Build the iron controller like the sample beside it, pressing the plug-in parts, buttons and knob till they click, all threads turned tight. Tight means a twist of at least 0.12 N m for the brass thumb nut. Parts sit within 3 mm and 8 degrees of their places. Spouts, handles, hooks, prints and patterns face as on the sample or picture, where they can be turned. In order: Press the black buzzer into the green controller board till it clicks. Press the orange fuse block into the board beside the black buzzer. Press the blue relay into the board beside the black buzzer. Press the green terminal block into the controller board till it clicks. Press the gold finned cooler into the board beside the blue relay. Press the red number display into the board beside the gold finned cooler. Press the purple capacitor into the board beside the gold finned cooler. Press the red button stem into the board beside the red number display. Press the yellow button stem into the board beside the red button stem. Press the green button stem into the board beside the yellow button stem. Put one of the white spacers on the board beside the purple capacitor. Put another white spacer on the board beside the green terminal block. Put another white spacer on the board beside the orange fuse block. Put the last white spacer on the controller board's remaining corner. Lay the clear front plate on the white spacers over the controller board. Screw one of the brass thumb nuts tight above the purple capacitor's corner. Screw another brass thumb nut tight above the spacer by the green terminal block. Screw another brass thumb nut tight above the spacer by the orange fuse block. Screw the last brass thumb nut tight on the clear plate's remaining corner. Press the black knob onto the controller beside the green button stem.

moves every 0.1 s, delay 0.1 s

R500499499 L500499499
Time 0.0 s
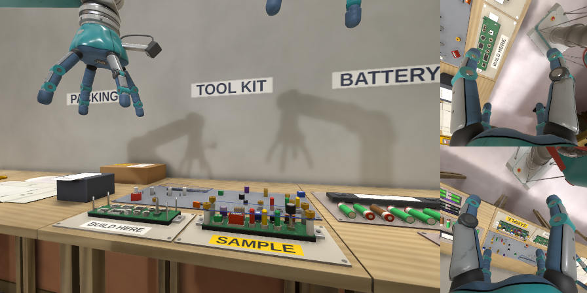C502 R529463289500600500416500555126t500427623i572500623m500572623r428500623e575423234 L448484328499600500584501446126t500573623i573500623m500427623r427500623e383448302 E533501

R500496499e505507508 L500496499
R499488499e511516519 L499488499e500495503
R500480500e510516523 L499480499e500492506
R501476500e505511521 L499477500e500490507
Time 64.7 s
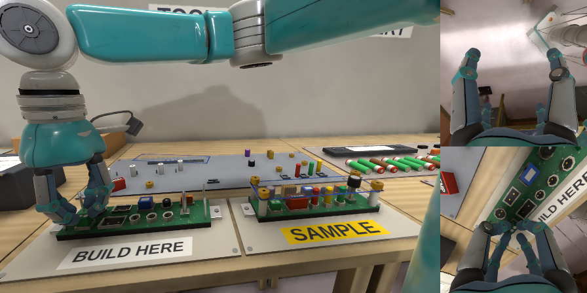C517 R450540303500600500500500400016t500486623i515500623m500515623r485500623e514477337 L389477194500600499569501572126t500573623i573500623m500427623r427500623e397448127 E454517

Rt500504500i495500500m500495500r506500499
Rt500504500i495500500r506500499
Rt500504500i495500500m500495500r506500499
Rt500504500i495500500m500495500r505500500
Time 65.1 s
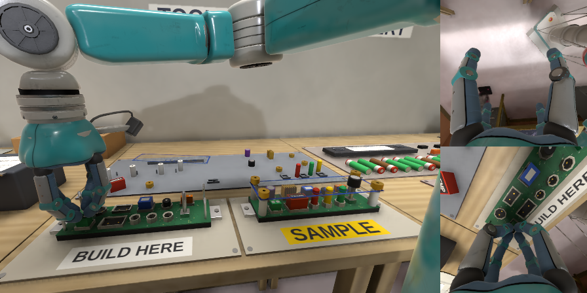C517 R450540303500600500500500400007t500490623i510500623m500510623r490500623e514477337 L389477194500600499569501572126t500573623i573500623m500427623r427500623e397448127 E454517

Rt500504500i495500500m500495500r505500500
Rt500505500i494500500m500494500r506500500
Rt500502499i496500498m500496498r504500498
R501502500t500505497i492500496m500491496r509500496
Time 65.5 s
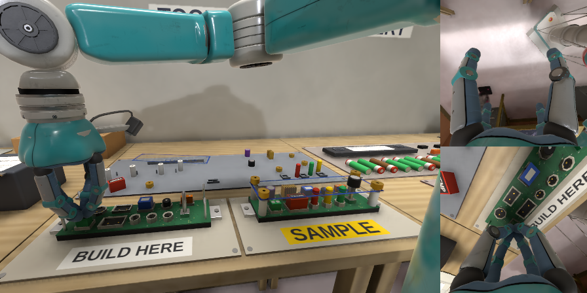C517 R450540303500600500500500400002t500493624i508500625m500508625r492500625e514477337 L389477194500600499569501572126t500573623i573500623m500427623r427500623e397448127 E454517

R501505500t500506497i491500495m500491495r509500495
R501506500
R501509500
R501511500t500506497
R501513500m500491496
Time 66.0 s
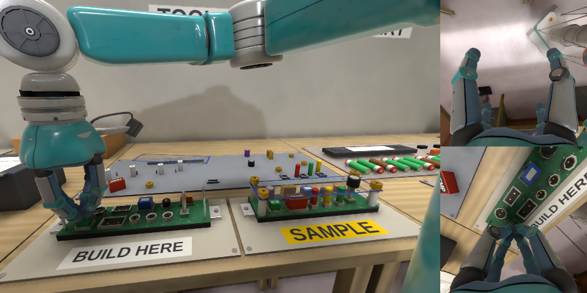C517 R450541304499600500500500400001t500493624i506500623m500507624r494500623e514477338 L389477194500600499569501572126t500573623i573500623m500427623r427500623e396448127 E454517

R502514500i493500497m500492496
R502516500t500518489i477500485m500474483r523500485
Rt500529477i465500467m500461464r536500466
Rt500534469i460500455m500457451r541500453
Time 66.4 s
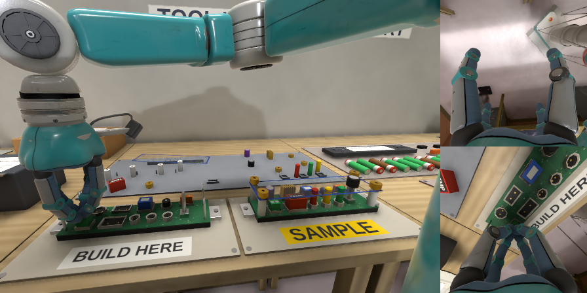C517 R450541304498600500500500400000t500493624i505500623m500507624r495500623e514478338 L389477194500600499569501572126t500573623i573500623m500427623r427500623e396448127 E454517

hold
Rr540500454
R502513501
R501507500500500499500
R500501500500500500500t500532471i461500456m500458453r540500455
R500499500t500525479i468500470m500465467r532500469
Rt500508493i489500491m500486489r511500491
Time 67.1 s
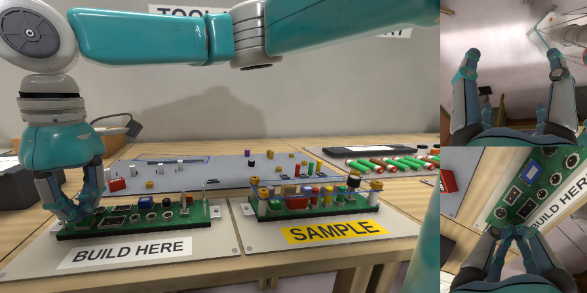C517 R450541303498600500500500400000t500494624i504500622m500506624r496500622e514478337 L389477194500600499569501572126t500573623i573500623m500427623r427500623e397448127 E454517

Rt500495499i507500500m500504498r493500500
Rt500493500i509500501m500507499r491500501
Rr490500501
Rr491500501
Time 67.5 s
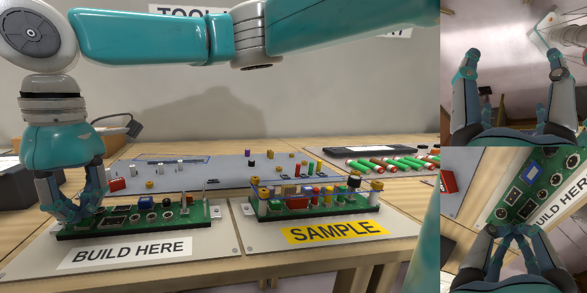C517 R450541303498600500500500400007t500490623i508500622m500510623r492500622e514478337 L389477194500600499569501572126t500573623i573500623m500427623r427500623e397448127 E454517

R501499499i505500502r495500501
R501498499
R502492500i504500501
R505485503i504500501
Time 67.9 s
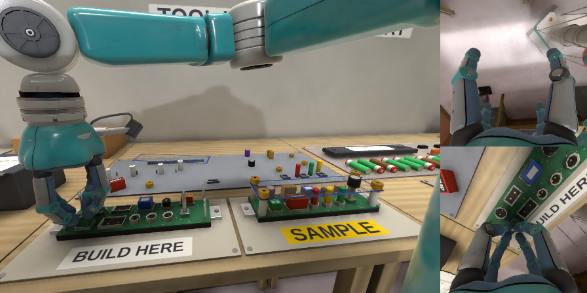C517 R450541303498600500500500400013t500487623i512500623m500513623r486500623e514478337 L389477194500600499570501572126t500573623i573500623m500427623r427500623e397448127 E454517

R515483513i501500500e517486509
R527485523500499500500i499500500r501500500
R535491530r502500500
R539496534500499500500t500495500i503500500m500505500r497500500
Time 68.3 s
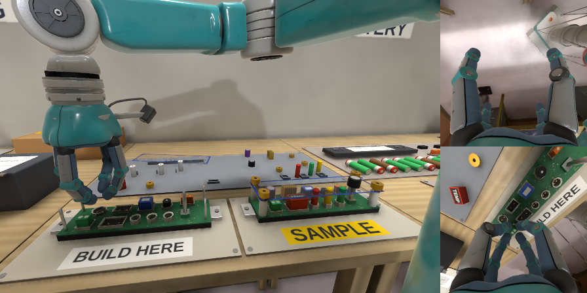C517 R456535309498600500500500400013t500487623i515500623m500513623r485500623e522473341 L389477194500600499569501572126t500573623i573500623m500427623r427500623e397448127 E454517

R541498535500498499500t500489500i510500500m500510500r491500500
R541498535500498499500t500490500
R541498535500498500500
R541499535501498500500e547491502
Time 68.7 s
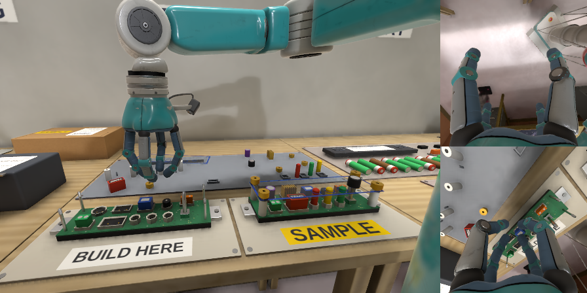C517 R473534324499600500503500400028t500478623i520500623m500520623r480500623e543471347 L389477194500600499569501572126t500573623i573500623m500427623r427500623e397448127 E454517

R541499535501498499500
R540499535500497499500
R540499535
R540499535500498500500
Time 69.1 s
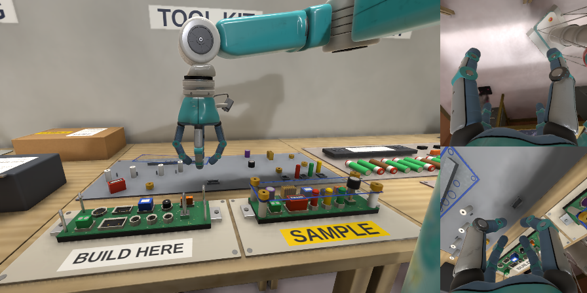C517 R491535340499600500506500400034t500476623i524500623m500523623r476500623e563468347 L389477194500600499569501572126t500573623i573500623m500427623r427500623e397448127 E454517

R541499535500498500500
R541498535500498499500
R540498535500498500500
R540499535501498500500
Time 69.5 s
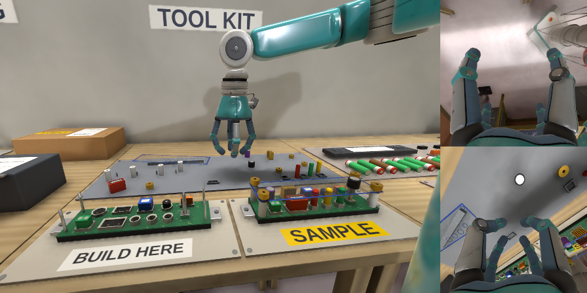C517 R509535356500600500509500400034t500476623i524500623m500523623r476500623e579465343 L389477194500600499569501572126t500573623i573500623m500427623r427500623e397448127 E454517

R540499535501498499500
R540498534500498500500
R537499532
R533499529500499499500
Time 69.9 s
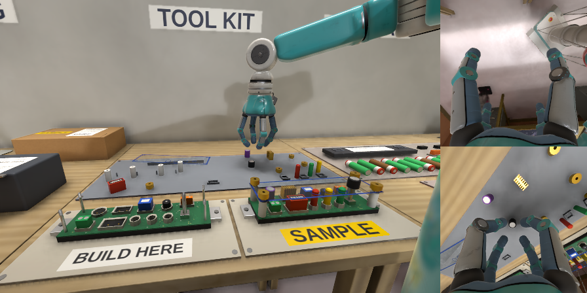C517 R526535371499600500512500401034t500476623i524500623m500523623r476500623e589463338 L389477194500600499569501572126t500573623i573500623m500427623r427500623e397448127 E454517

R525499521
R516499513
R508498506
hold
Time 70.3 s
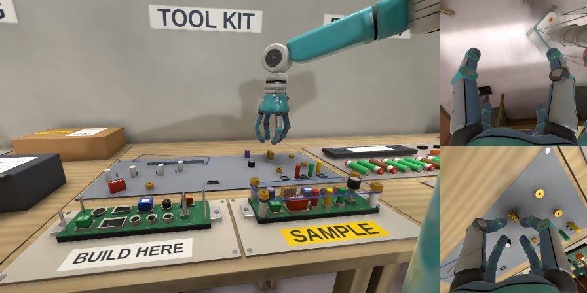C517 R537535381500600499513499401034t500476623i524500623m500523623r476500623e592462336 L389477194500600499569501572126t500573623i573500623m500427623r427500623e397448127 E454517

R500499500
hold
hold
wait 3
R500506500e497497501
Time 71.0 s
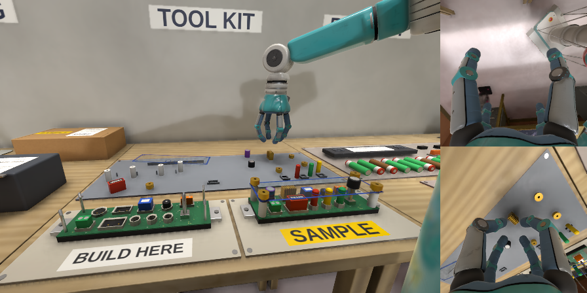C517 R538535382500600500513500401034t500476623i524500623m500523623r476500623e592462336 L389477194500600499569501572126t500573623i573500623m500427623r427500623e397448127 E454517

R500513500e497502502
R500517500e498505502
R501521500t500504500i495500500m500496500r505500500
R501516501t500512500i487500500m500489500r513500500
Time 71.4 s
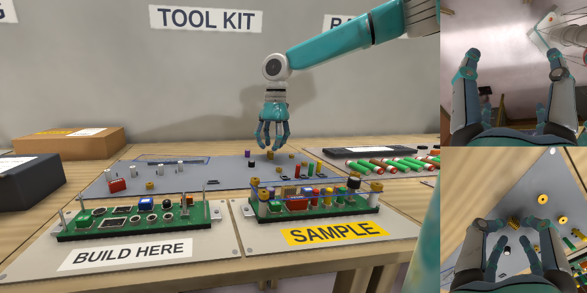C517 R538541382500600500513500401034t500476623i524500623m500523623r476500623e591463337 L389477194500600499569501572126t500573623i573500623m500427623r427500623e397448127 E454517

R501510500t500512500m500489500
R500504499t500508500i493500499m500493500r507500499
Rt500505496i490500494m500490495r510500494
Rt500513491i482500487m500478486r519500487
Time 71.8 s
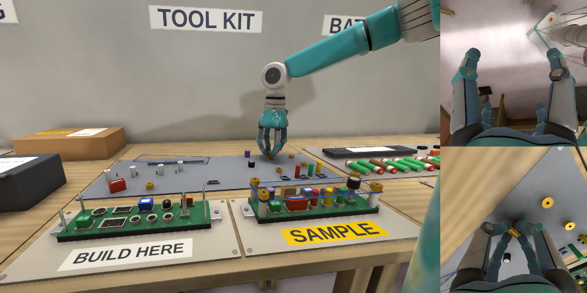C517 R538545382500600500513500401020t500485624i513500623m500517624r487500624e590465338 L389477194500600499569501572126t500573623i573500623m500427623r427500623e397448127 E454517

Rt500521485i474500480m500469477r527500479
Rt500520487i477500483m500471479r525500482
Ri478500484r524500483
hold
Ri479500485r523500483
hold
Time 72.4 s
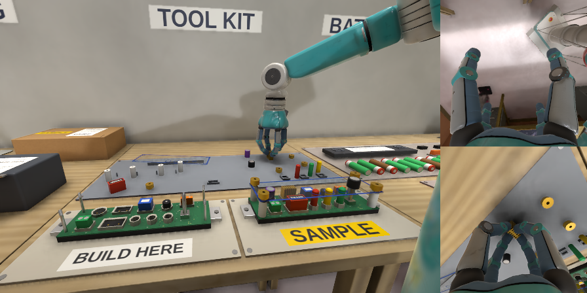C517 R538545382500600500513500401017t500485622i509500620m500516622r489500621e590465338 L389477194500600499569501572126t500573623i573500623m500427623r427500623e397448127 E454517

hold
R500491500
R499483499501501501500
R493474493501504501500
R486470486500508500500
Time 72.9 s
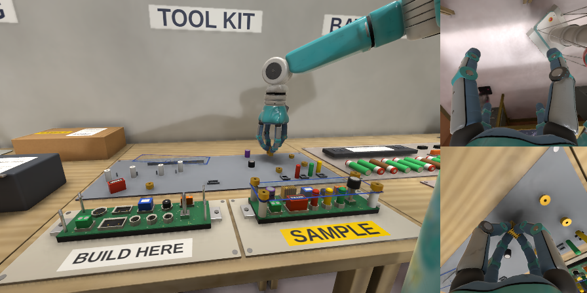C517 R537541381500600500511501401017t500485622i509500620m500516622r489500621e591464337 L389477194500600499569501572126t500573623i573500623m500427623r427500623e397448127 E454517

R475476477499512500500
R466486470499516500500
R461494467500520500500m500471479r523500484
R461497466500522500500
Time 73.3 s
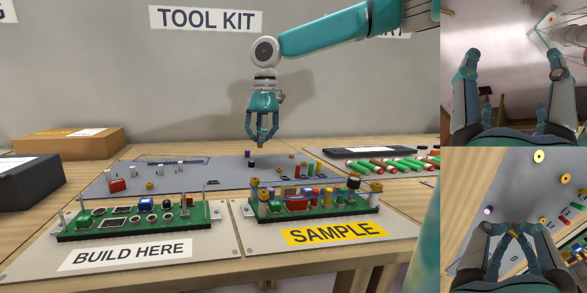C517 R525532371500600500491500400017t500485622i509500620m500516622r489500621e589461338 L389477194500600499569501572126t500573623i573500623m500427623r427500623e397448127 E454517

R461499465500524500500
R462499465500525500500e474504511
R461499466499526501500e470504511
R461499466499527501500
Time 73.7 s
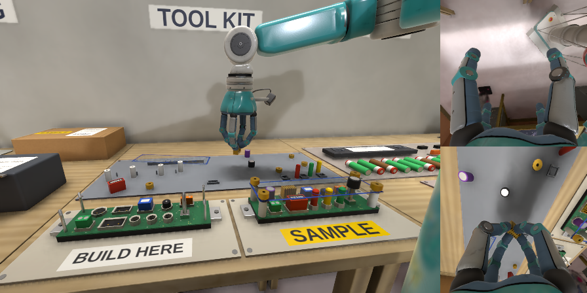C517 R508532355500600500457501410017t500485622i509500620m500516622r489500621e580464342 L389477194500600499569501572126t500573623i573500623m500427623r427500623e397448127 E454517

R461499466500527501500t500520487r522500485
R461499466500527500500
R461498466499527500500
R462498465499527501500
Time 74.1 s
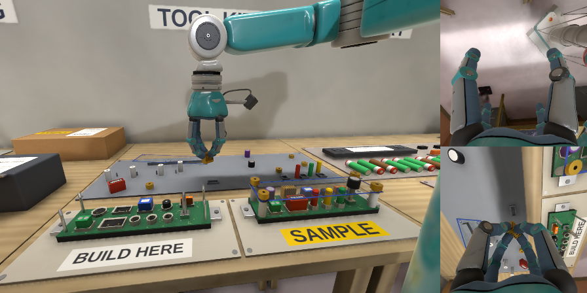C517 R491532340500600500425500434017t500485622i509500620m500516622r489500621e564467346 L389477194500600499570501572126t500573623i573500623m500427623r427500623e397448127 E454517

R462499466500525501500e457502501
R461499466500523500500
R461500466500522500500
R462502466499519500500
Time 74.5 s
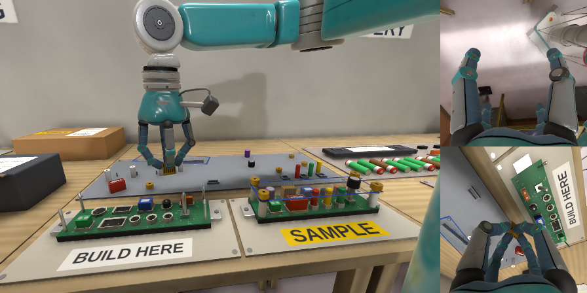C517 R473532325500600500406500465017t500485622i509500620m500516622r489500621e545469347 L389477194500600499569501572126t500573623i573500623m500427623r427500623e397448127 E454517

R467507470499515501500
R473513475500512501500
R484515486i480500486m500470478r521500486
R495514495500502500500
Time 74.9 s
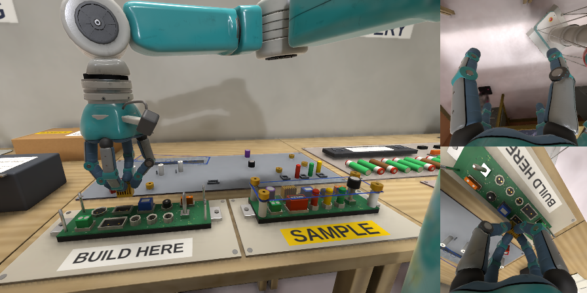C517 R460537313500600500401500486017t500485622i509500620m500516622r489500621e527473343 L389477194500600499569501572126t500573623i573500623m500427623r427500623e397448127 E454517

R500509499
hold
hold
hold
R501498500
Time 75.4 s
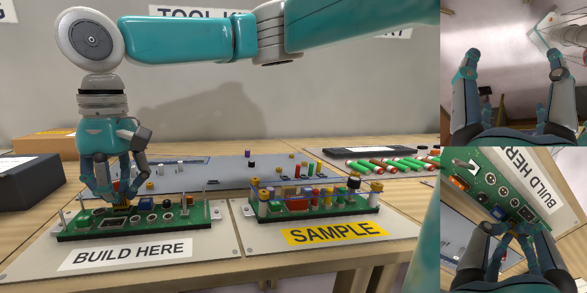C517 R459540313500600500401500487017t500485622i509500620m500516622r489500621e525475342 L389477194500600499569501572126t500573623i573500623m500427623r427500623e397448127 E454517

hold
hold
R501498500
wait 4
Rt500520486i480500487m499470477r520500487
hold
hold
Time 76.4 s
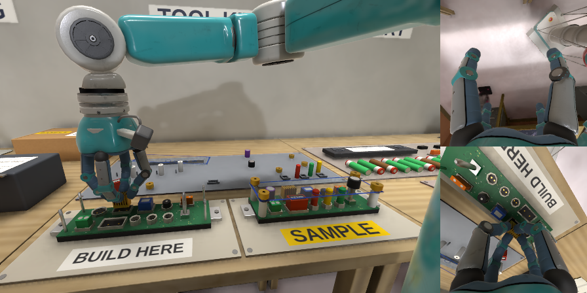C517 R459540313500600500401500487017t500485622i509500620m500516622r489500621e525475343 L389477194500600499569501572126t500573623i573500623m500427623r427500623e397448127 E454517

R500499498t500528479i471500475m500462464r531500476
R499499498500501500500t500529476i468500471m500460460r533500472
Rt500530476m500460459r533500471
R500499499
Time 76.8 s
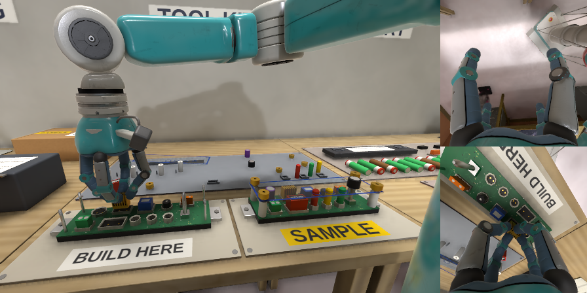C517 R459540313500600500401500487016t500486621i509500620m500515622r489500621e525475342 L389477194500600499569501572126t500573623i573500623m500427623r427500623e397448127 E454517

R501500499
R501501499
R501502500r533500472
R500502500
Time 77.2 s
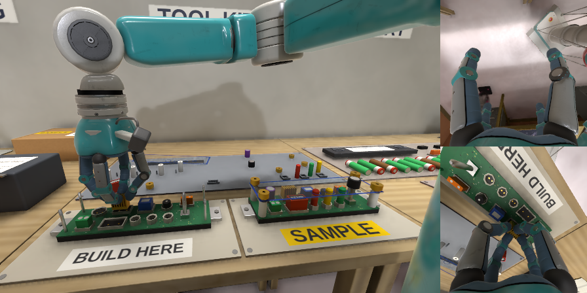C517 R459541312500600500401500487016t500486621i509500620m500515622r489500621e525476342 L389477194500600499569501572126t500573623i573500623m500427623r427500623e397448127 E454517

R500502500
R500502500
R500502499
R500502499
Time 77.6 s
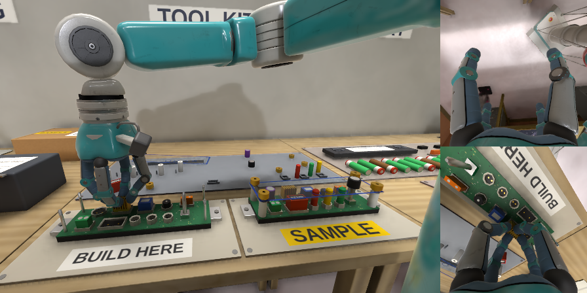C517 R459542313500600500401500487016t500486621i509500620m500515622r489500621e524476342 L389477194500600499569501572126t500573623i573500623m500427623r427500623e397448127 E454517

R500503499
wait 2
R501505499
R501507499
R501509500i469500473m499460459
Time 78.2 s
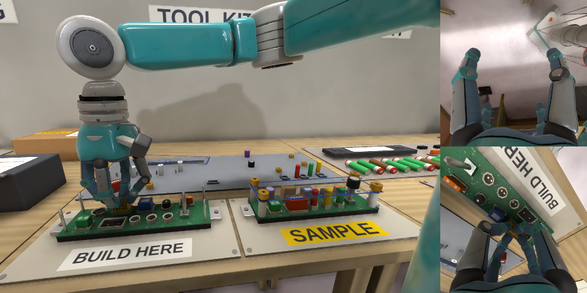C517 R459542313500600500401500487016t500486621i509500620m500515621r489500621e524477342 L389477194500600499569501572126t500573623i573500623m500427623r427500623e397448127 E454517

R502511500
R502513500t500528478i467500467m500461465r535500465
R502514500
R502514500
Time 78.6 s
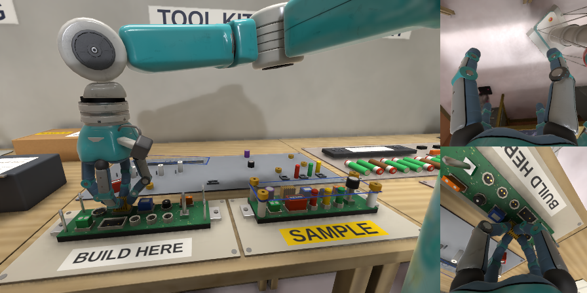C517 R459543313499600501401499487016t500486621i509500619m500515621r490500620e525477343 L389477194500600499569501572126t500573623i573500623m500427623r427500623e397448127 E454517

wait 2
R501506499500500500500
R501500499t500522485i473500478m500468476r529500476
R501499499t500508496i489500494m500487494r512500494
Rt500499500i501500500m500500501r499500500
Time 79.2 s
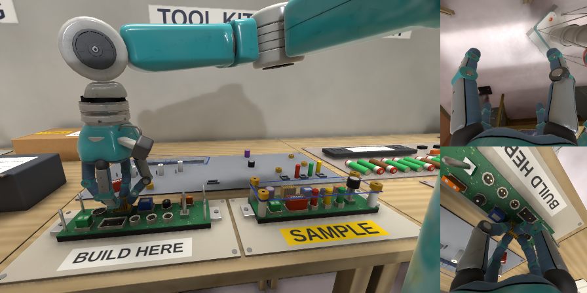C517 R459543313499600501401499487016t500486621i509500619m500515621r490500620e525477343 L389477194500600499569501572126t500573623i573500623m500427623r427500623e397448127 E454517

Rt500498500i501500500m500501500r499500500
Rt500497499i502500499m500502499r498500499
Rm500501499
hold
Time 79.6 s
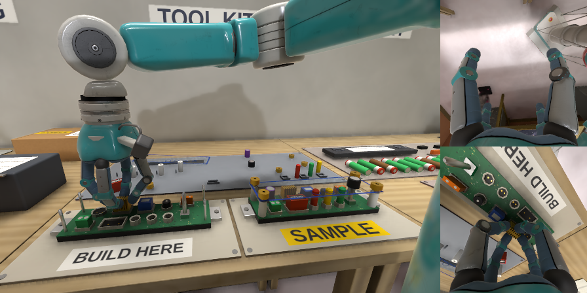C517 R459542313499600501401499487022t500483621i511500620m500518622r487500621e525477343 L389477194500600499569501572126t500573623i573500623m500427623r427500623e397448127 E454517

Rt500501500
R501498500
R500493500
R499487502
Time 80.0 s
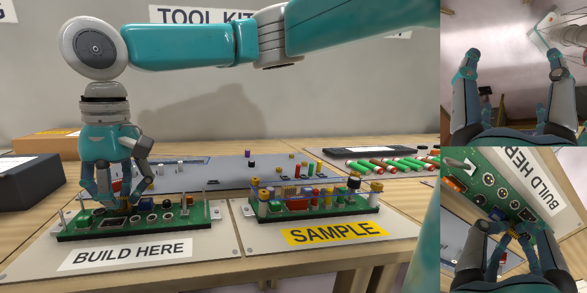C517 R459542313499600501401499487023t500483621i512500619m500519622r486500620e525477343 L389477194500600499569501572126t500573623i573500623m500427623r427500623e397448127 E454517

R494483510500502500500t500501500e500488500
R489482518500506500500t500495501i509500502m500505500r492500501
R483486527500511500500t500491502i514500503m500508501r488500502
R479492533500514500500t500490502i514500503m500508501r488500502
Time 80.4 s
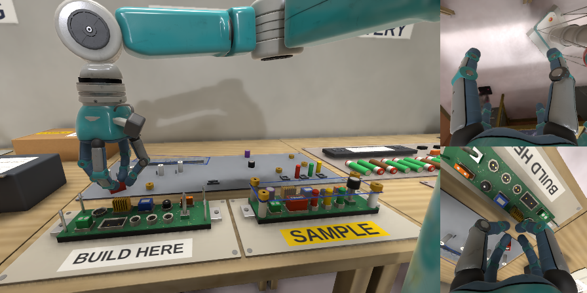C517 R456536319499600501400499494026t500481621i515500620m500520622r484500621e525473342 L389478194500600499569501572126t500573623i573500623m500427623r427500623e397448127 E454517

R479496532499513500500i510500502m500506501r491500502
R482498527500509500500
R488498519500505500500i503500501
R493498512
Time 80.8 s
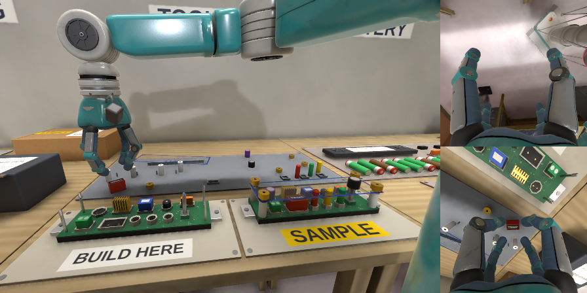C517 R447535332500600500401500510041t500473623i526500622m500527623r473500623e520474340 L389478194500600499569501572126t500573623i573500623m500427623r427500623e397448127 E454517

R497499506500500500500
R499499502t500499500
hold
hold
hold
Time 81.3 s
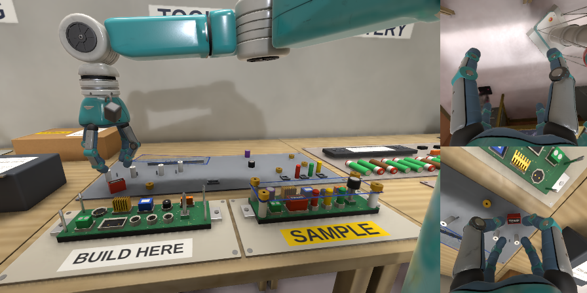C517 R445535334500600500401500511042t500472623i527500623m500527623r473500623e518474339 L389478194500600499569501572126t500573623i573500623m500427623r427500623e397448127 E454517

hold
hold
R500499499
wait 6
R500506499
R500513499
R501519500500499500500
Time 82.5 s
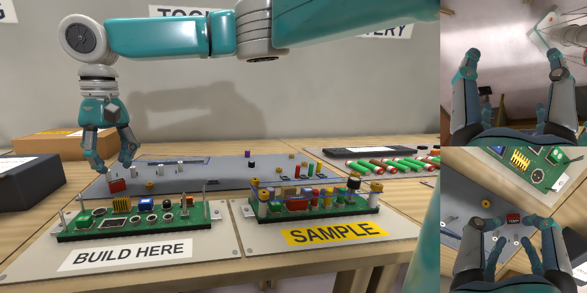C517 R445536334500600500401500511042t500472623i527500623m500527623r473500623e518475339 L389478194500600499569501572126t500573623i573500623m500427623r427500623e397448127 E454517

R501520500t500503500i496500500m500497500r504500500
R500517500t500511500i488500500m500489500r512500500
R500510500
R501504500t500511500i488500500m500488500r512500500
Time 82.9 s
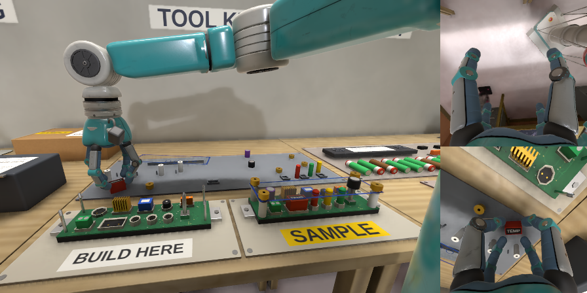C517 R445545334500600500400500510036t500475623i525500623m500525623r476500623e517480339 L389478194500600499569501572126t500573623i573500623m500427623r427500623e397448127 E454517

Rt500508500
R501500499t500507496i488500493m500489494r512500493
Rt500514490i477500484m500478485r524500484
Rt500519486i470500477m500471478r531500477
